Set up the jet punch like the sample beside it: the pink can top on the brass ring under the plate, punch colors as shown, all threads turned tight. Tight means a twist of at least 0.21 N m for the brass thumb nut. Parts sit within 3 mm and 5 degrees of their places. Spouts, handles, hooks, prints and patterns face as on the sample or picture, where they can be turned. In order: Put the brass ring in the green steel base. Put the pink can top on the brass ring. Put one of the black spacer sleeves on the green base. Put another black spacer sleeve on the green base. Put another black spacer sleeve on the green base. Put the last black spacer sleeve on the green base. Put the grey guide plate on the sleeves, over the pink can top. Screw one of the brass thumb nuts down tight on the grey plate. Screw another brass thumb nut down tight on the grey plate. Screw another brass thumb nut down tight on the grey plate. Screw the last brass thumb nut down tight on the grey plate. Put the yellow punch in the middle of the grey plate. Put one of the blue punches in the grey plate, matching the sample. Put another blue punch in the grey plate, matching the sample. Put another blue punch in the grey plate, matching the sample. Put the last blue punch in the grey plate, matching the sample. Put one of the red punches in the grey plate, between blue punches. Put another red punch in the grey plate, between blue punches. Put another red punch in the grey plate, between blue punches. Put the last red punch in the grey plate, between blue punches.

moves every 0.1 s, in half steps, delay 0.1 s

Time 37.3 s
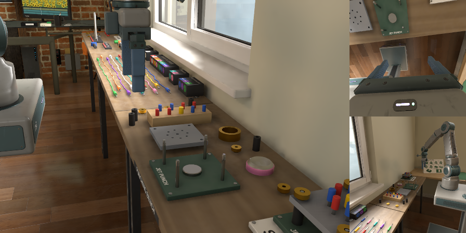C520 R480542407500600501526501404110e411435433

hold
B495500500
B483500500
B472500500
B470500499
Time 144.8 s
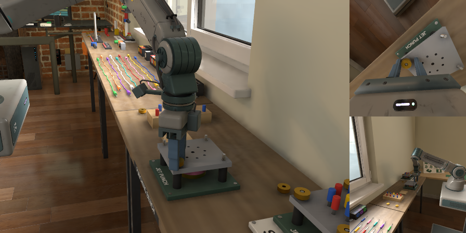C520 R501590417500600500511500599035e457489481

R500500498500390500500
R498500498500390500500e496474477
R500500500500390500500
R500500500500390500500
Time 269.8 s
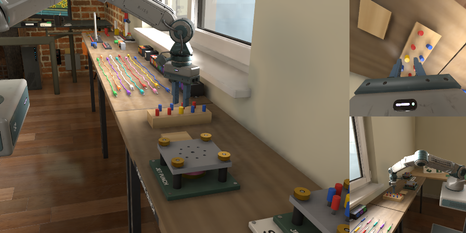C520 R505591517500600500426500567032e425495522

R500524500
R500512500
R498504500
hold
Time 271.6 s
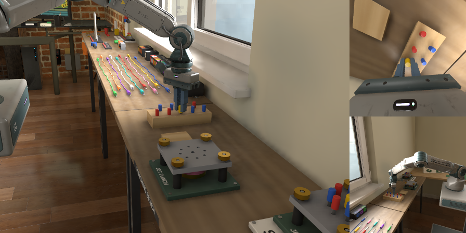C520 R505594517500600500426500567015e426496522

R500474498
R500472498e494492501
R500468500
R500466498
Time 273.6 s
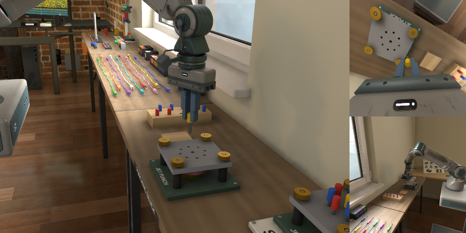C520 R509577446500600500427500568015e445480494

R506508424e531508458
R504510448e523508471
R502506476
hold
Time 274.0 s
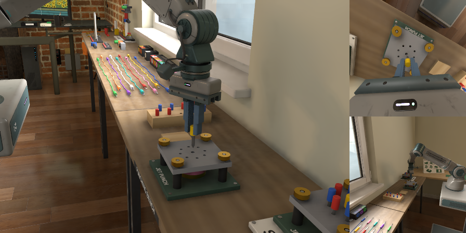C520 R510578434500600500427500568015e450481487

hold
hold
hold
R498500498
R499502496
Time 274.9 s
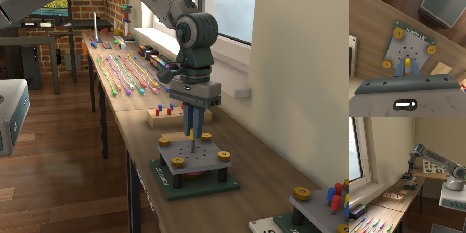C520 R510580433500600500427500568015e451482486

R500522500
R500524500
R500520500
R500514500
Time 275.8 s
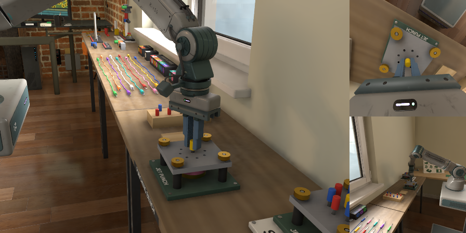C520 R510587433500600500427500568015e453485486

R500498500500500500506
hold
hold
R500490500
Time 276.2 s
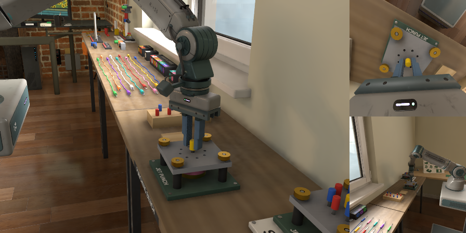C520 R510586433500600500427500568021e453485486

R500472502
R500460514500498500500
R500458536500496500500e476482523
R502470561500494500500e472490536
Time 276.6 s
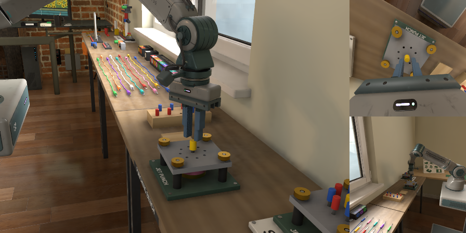C520 R510579436500600500426500567021e450481488

R505490584500494500500
R505504598500492500507
R504512602500490500500
R504512604500490500500
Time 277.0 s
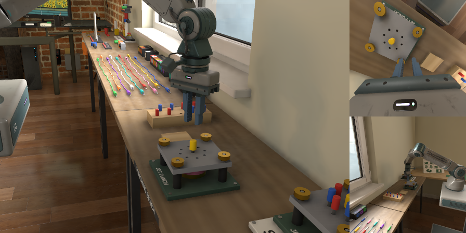C520 R511579456500600500422500562028e443481498

R504514602500492500500e475518545
R506512602502492500500e475520543
R504514602502492500500
R504512602500492500500
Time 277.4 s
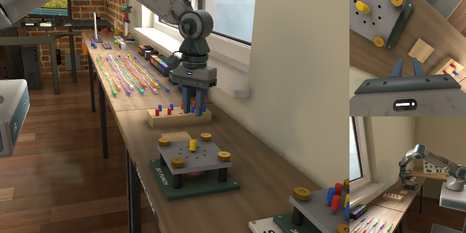C520 R512581475500600500418500558028e439484505

R506512604500490500500
R506514604500490500500
R506514600500492500500e483530532
R504514600500492500500e485532530
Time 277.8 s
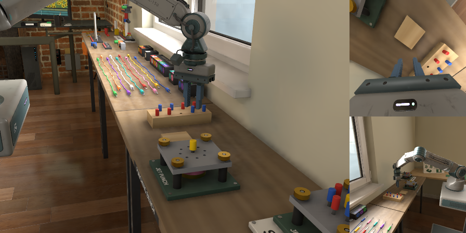C520 R513584497500600500415500552028e435488512

R505514598502492500500e488532524
R503514583502492500500
R502516563500494500500
R502512539500496498500
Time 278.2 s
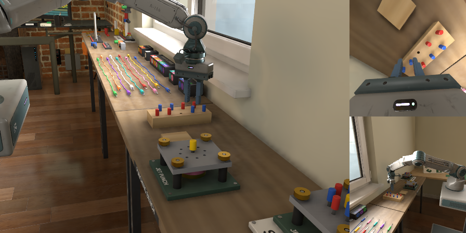C520 R514587517499600500412500547028e432495517

R502506514
hold
R500500498
hold
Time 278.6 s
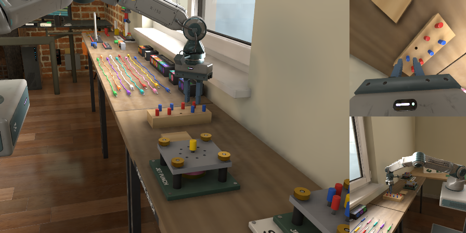C520 R514589520500600500411500546028e432498518

R500512500
R500536502
R500542502
R500526502
R500510500
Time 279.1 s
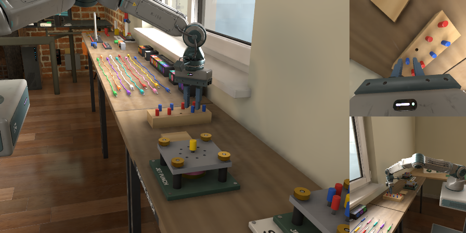C520 R514595520500600500411500546028e433501518

hold
hold
R500498500500500500491
hold
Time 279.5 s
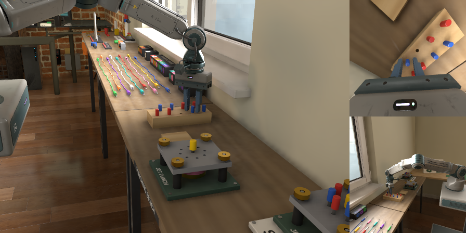C520 R514596520500600500411500546028e433501518

hold
hold
R500500500500500500481
hold
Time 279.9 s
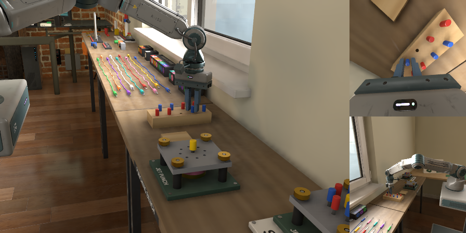C520 R514596520500600500411500546019e433501518

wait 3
R500496500
R500490500
R500482500
R498478500
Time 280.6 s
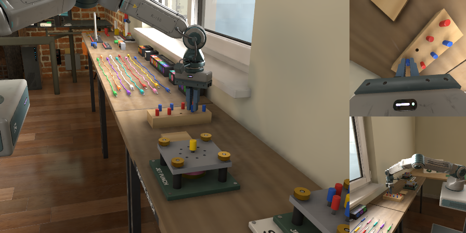C520 R514594521500600500411500546011e433500518

R500474498
R500472498
R500468500
R498468498
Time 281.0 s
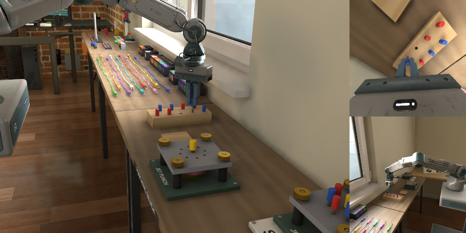C520 R514589520500600500411500546011e432498518

R498468489e494484499
R498470473e495480495
R494476446e498474489
R490482421e501468484
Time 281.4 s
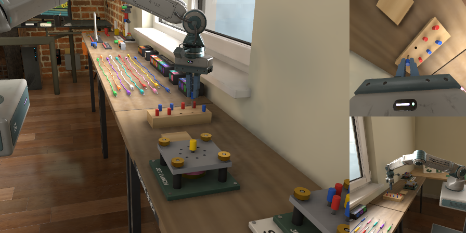C520 R514583518500600500411500546011e431493517

R489486405e503464478
R488490399e508466475
R486494395500500502500e513470472
R486494395e515472470
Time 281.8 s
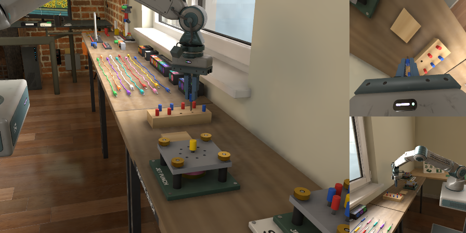C520 R511580496500600500411500546011e432484511

R486494395e517474468
R488492397e518476466
R488492397e520478463
R486494397e523480459
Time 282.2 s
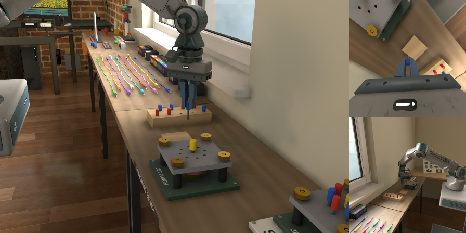C520 R509578477500600500411500546011e435480506

R486494395e525482457
R488494397e525486455
R488498399e528490454
R487502405e527494456
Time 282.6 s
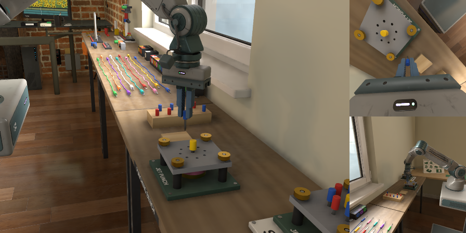C520 R506577452500600500411500546011e442476494

R490506423
R494508448
R498506473
hold
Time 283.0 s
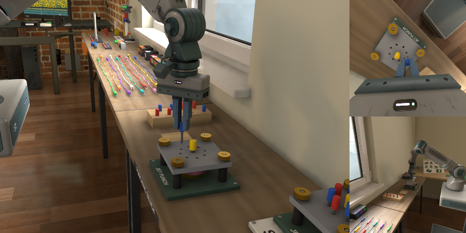C520 R504578438500600500411500546011e446476488

hold
R500500502
hold
R500504500
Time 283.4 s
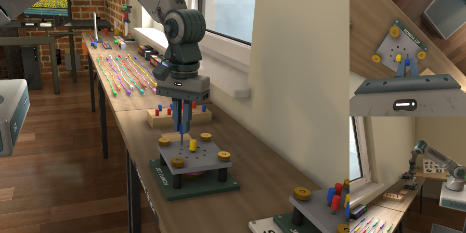C520 R504578437500600500411500546011e446476488

R500508500
R500512498
R498516498
R500520498
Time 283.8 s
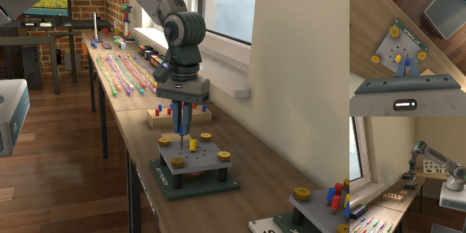C520 R504580437500600500411500546011e447477488

R500520500
R500518500
R500514500
R500508500
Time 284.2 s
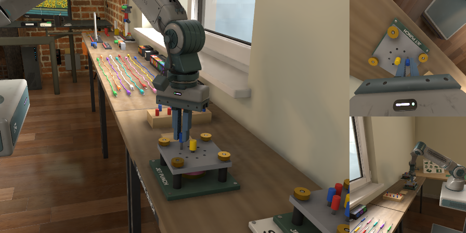C520 R504584437500600500411500546011e449479487

hold
hold
R500500500500500500510
R500500500500500500508
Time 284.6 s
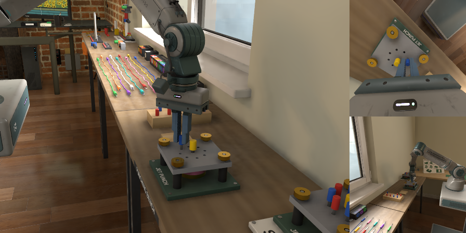C520 R504585437500600500411500546011e449479487

hold
hold
R500498500
R500494500
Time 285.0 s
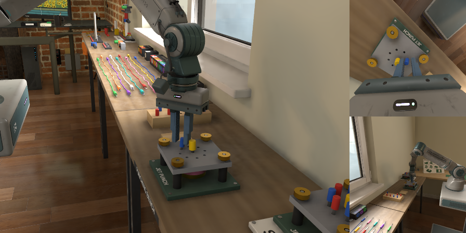C520 R504585437500600500411500546019e449479487

R500486500
R500478500
R500474502
R503478519
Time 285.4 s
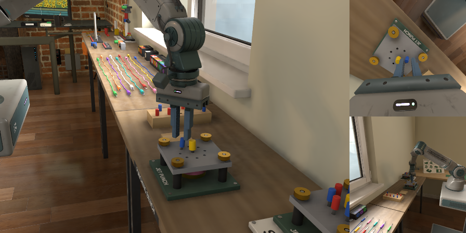C520 R504582437500600500411500546019e448478487

R510486538e486500524
R516494567e482510538
R520502588500500500509e479514545
R522508601e478518547
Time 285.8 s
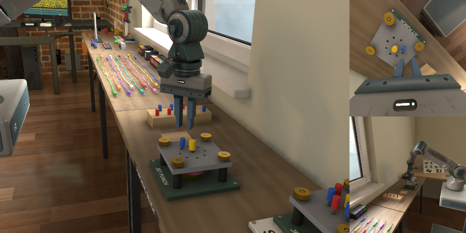C520 R506579447500600500411500546023e445477492

R524510603e481522546
R524512605
R524512605
R524510605
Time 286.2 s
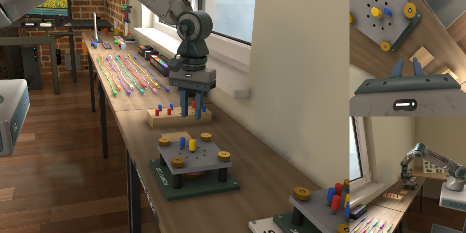C520 R511582470499600500411500546028e440482501

R524510603
R524510603
R524512605e493540531
R524510603e495544530
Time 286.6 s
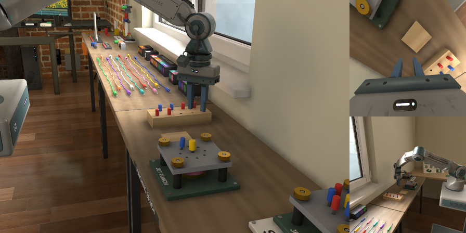C520 R517584495499600500411500546028e438490510

R524510603
R524512601
R521514595
R518514576
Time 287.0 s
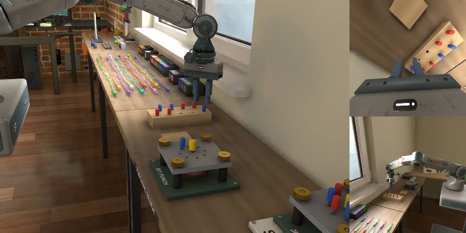C520 R522586514499600500411500546028e438497513

R512514551
R506508525
hold
hold
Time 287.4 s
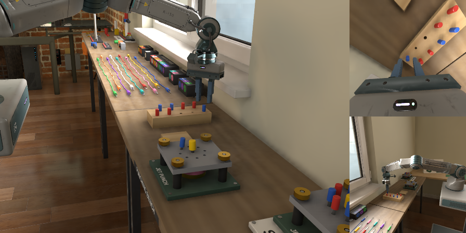C520 R524589523499600500411500546028e440504514

hold
R502524500
R502544502
R500540502
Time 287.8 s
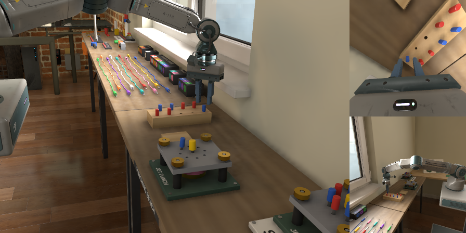C520 R524592523499600500411499546028e441505514

R500518502
R500504500
hold
R500500500500500500491
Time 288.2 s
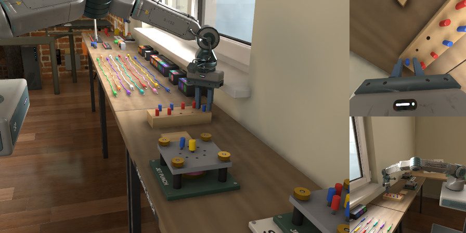C520 R524596524500600500411500546028e441508514

hold
hold
hold
R500500500500500500481
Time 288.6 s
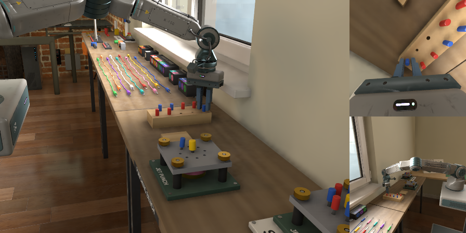C520 R524596524500600500411500546019e441508514

hold
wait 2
R500498498
R500494498
R500490500
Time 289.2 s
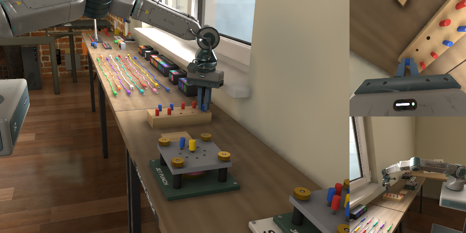C520 R524595524500600500411500546011e441508514

R500484500
R500478500
R500474500e489490502
R498472500
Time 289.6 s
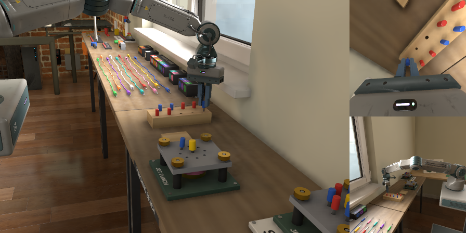C520 R524591524500600500411500546011e441505514

R500468500
R501466496
R500468486
R498470473
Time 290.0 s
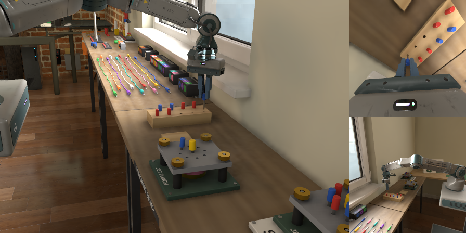C520 R524585523500600500411500546011e440503513

R496472449
R494476422
R493482404e498464486
R492486397
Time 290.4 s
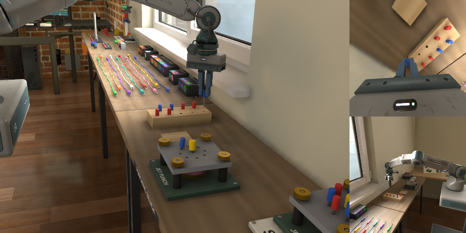C520 R523579508500600500411500546011e439494511

R492488397
R492488397
R492488395
R492488395e513478470
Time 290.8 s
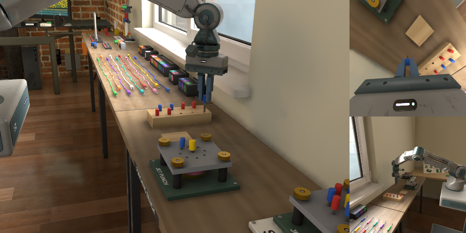C520 R521577489500600500411500546011e440488506

R492486395e515480468
R492488397e518482464
R494488398e520482461
R494492396
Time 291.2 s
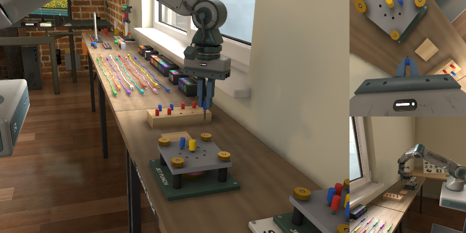C520 R520574466500600500411500546011e443483499

R492496395
R492502395
R494510400
R492518408e529510456
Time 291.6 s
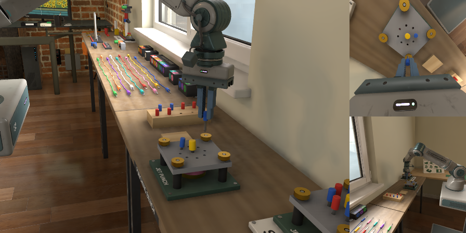C520 R518574444500600500411500546011e449480489

R494522426
R496520449
R498512475
hold
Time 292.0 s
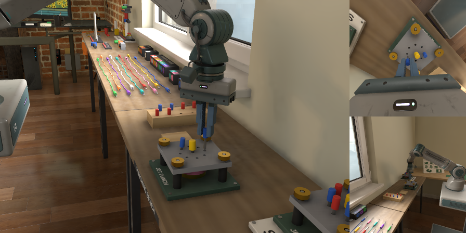C520 R517578430500600500411500546011e454482481

hold
hold
R502504498
R502508498
